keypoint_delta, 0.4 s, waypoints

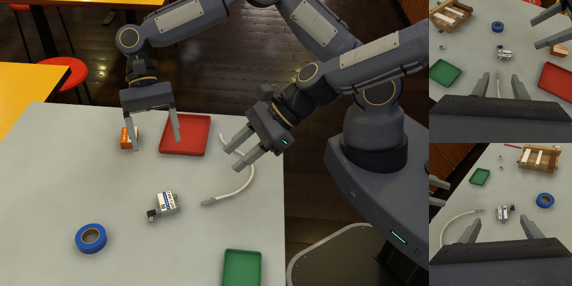R -128 573 623, 23 67 -70, -95 0 -31, 81. L 39 577 579, -72 66 -23, -30 0 95, 45. Camera 704, 0 68 73, 100 0 0

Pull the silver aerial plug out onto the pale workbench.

done
